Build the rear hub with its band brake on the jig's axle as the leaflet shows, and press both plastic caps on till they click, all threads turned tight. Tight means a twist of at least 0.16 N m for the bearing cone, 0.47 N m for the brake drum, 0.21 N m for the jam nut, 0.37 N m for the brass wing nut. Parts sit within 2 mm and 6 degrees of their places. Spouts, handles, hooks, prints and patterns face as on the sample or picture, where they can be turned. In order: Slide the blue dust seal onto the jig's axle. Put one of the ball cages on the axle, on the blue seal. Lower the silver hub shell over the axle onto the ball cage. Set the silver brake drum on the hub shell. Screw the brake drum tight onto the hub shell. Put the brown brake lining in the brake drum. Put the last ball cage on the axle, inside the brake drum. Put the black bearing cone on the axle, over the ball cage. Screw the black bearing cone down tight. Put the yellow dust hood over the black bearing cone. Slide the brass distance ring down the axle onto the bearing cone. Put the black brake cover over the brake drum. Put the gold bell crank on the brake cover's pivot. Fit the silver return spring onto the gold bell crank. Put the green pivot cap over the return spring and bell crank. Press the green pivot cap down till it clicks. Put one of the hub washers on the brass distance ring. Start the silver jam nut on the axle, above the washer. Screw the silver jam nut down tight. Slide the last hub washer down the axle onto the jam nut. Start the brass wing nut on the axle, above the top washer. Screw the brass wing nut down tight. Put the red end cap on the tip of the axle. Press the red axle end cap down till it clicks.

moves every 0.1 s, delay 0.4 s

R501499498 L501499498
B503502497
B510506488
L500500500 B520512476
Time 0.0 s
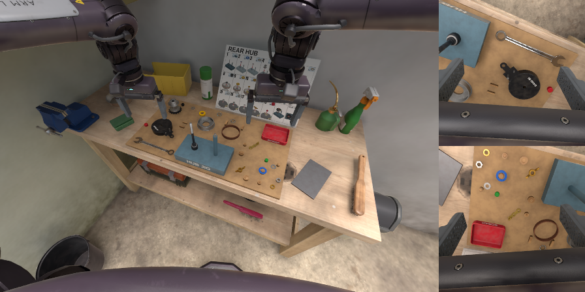C551 R536585339500600500400500508110e584504281 L441598360500600500400500508110e409515293

R500502503 B529517466
B536521458
B540523453
B542524451
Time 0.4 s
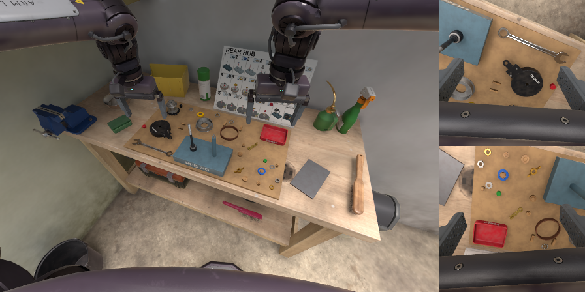C551 R536585339500600500400500508110e583505283 L441598361500600500400500508110e409516295

B540523453
B536521457
B529517464
B521512474
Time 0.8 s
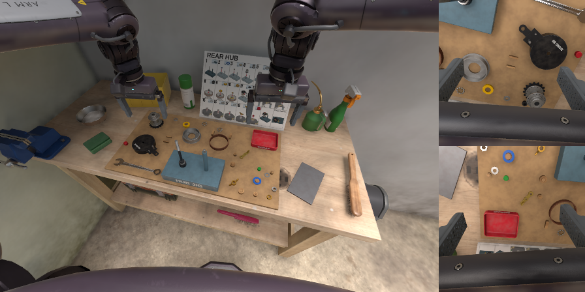C551 R536586339500600499400500508110e584505281 L441599360500600500400500508110e410516293

B512507486
hold
hold
hold
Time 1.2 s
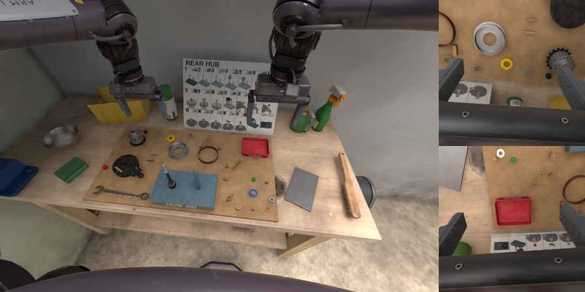C551 R536586338500600500400500508110e585504279 L441598359500600500400500508110e409515291

hold
hold
hold
hold
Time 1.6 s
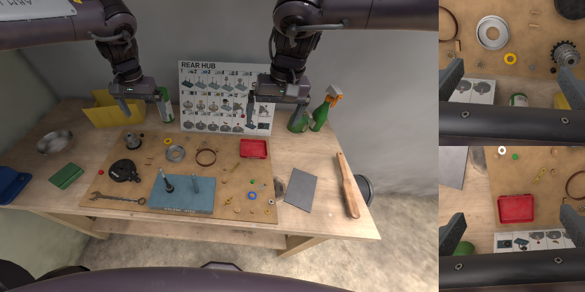C551 R536585338500600500400500508110e584504281 L441598360500600500400500508110e408515293

hold
hold
R502500496502496503500 L505496495500500500460
R504501495504492506500 L511495493500502500460
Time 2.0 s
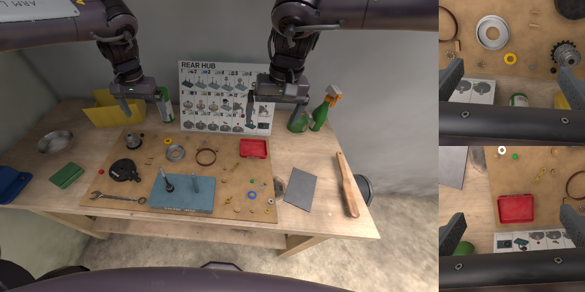C551 R536586339500600500400500508110e584505280 L441599360500600500400500508110e409515292

R508502491507486512500 L524500487499509500460
R511501487511480518500 L535506481498517501500
R515502486516478520500 L537510479497526502500
R517503486520479519500 L534511480496532502460e524496510
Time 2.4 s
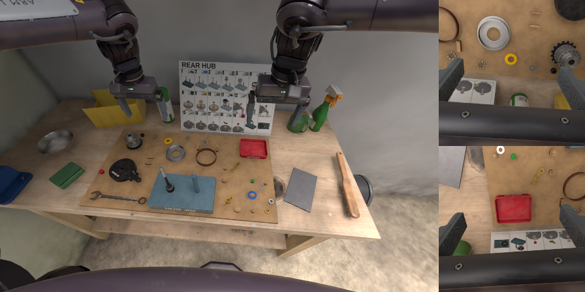C551 R537586338496600502400496502110e589505279 L443597359500600500400500509110e409515293

R518504487523480515500 L530512482495535502465e527495510
R519504489526480509500 L528512484496535503500e529496510
R517506492527480501500 L526514484496535503500e529497510
R517508494526480494500 L525514484496535503500e530498509
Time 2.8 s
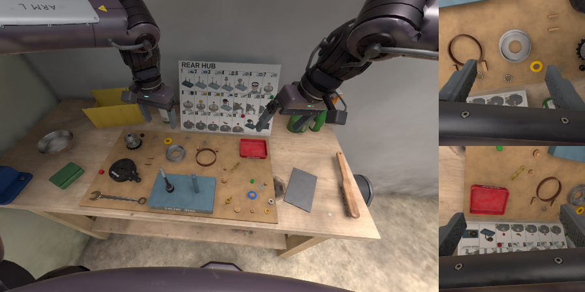C551 R541587333466592519409473467110e615518262 L457601351497600496410499544066e415514295

R517508496524480489500 L525514484497535504500e531497507
R516508497523479487500 L525514485498535504500e532497505
R514507498522480488500 L526513486499535504500
R513507498521481488500 L526512486500535505500
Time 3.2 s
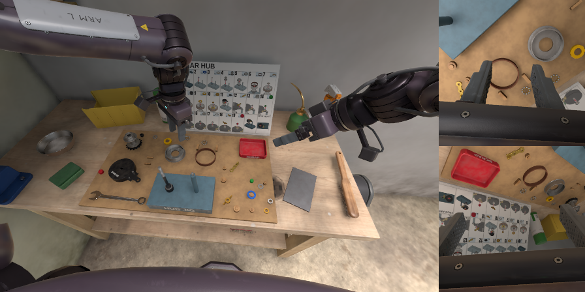C551 R550590330453579540426490433110e628536243 L469607345489599493446500584045e426512299

R513507498521482488500 L527513485500535505500
R512506498521483489500 L526513486501535505500
R511506499521485490500 L526513487502535504500e532498497
R511505499522486489500e496520472 L527513487502535504500e532497495
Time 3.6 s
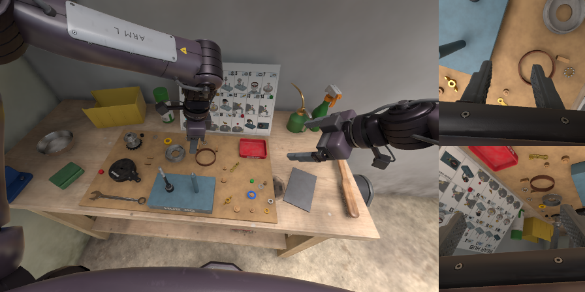C551 R556594329453572551451527417110e631548231 L481614338479598500497500600045e440510300

R512504498523487488500 L527513487502535504500e531499494
R513504498523489488500 L528512487503535504500
R513504498523491488500 L529512487504535503500e522505498
R513504497523492486500e490506471 L530513487504535502500e517509501
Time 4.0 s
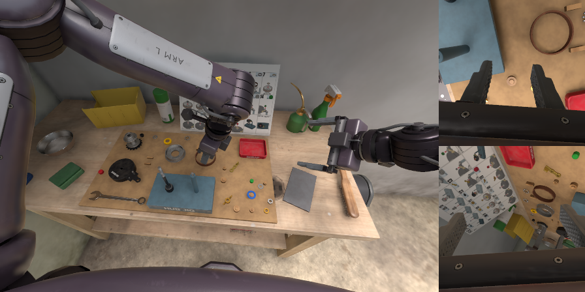C551 R562597329451561562477559423110e630559219 L493620333475596514549500587045e453509299

R513503496523493484500e490502473 L529514487504535502500e514512504
R514503496523494483500 L529514487504535501500e511514505
R515503496524495482500 L530515486505535501500e507519509
R515503495523496480500 L532516485505534500500e503527514
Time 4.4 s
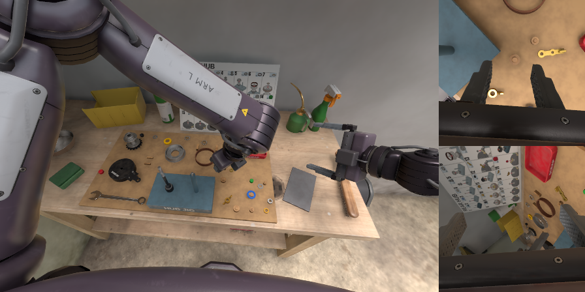C551 R568599329451547574501585447110e626566206 L507626328482594531587500549045e463511298

R515503494523496478500 L533519485504529499500e503535516
R514503493522496476500 L530521485503522499500e506537514
R514504493521497474500 L521518489502513500500e508530509
R513503493521497472500 L510513494501505500500e505522506
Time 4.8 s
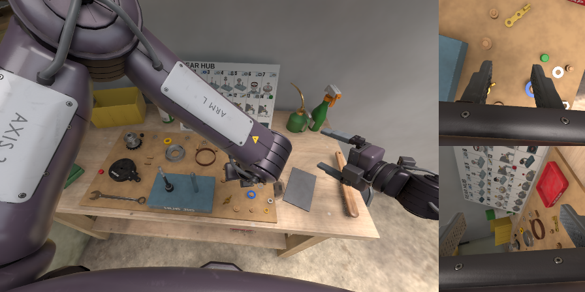C551 R575600327456532584529593479110e620569195 L521632322500591542600501498045e467519302

R511503492521496471500 L503507497e502513503
R510504492520496471500 L500502498500500499500
R509504491520495471500
R508505491520494471500
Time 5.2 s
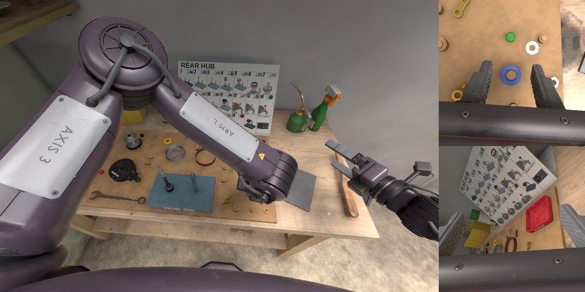C551 R582602325461520590563577510110e616569188 L530641317510590543597501476045e469532307

R508505490520494473500
R507504489519494475500
R504502490515495482500
R502500493510497489500e501501501
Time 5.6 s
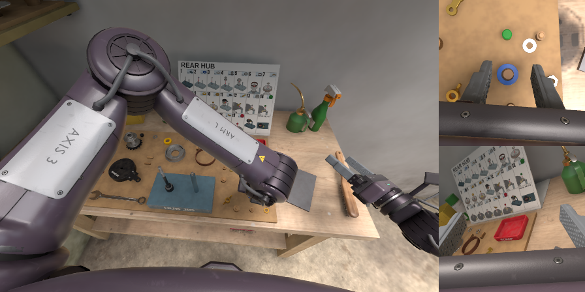C551 R587604321461509592587536534110e616567187 L531641317510590543597500476045e469533307

R500499496e499503500
R499499498501499499500
hold
hold
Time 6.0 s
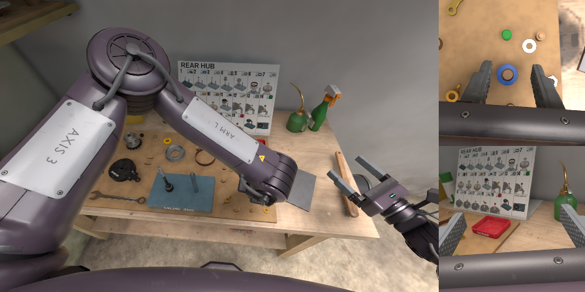C551 R589606318456500590590501544110e616565187 L531641317510590543597500476045e469533307

hold
hold
R498498498 L498499498
R497498498 L498498498
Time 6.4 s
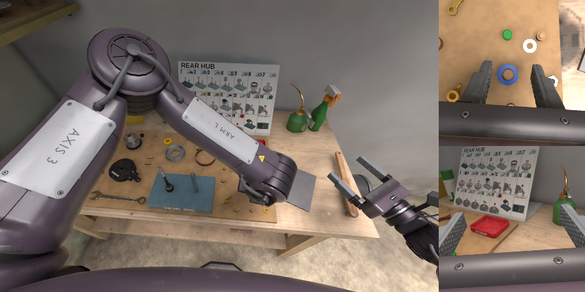C551 R589606317455500589589500545110e616566187 L531641317510590543597500476045e469533307

hold
hold
hold
L498507499e497512504
L496514498e495522507
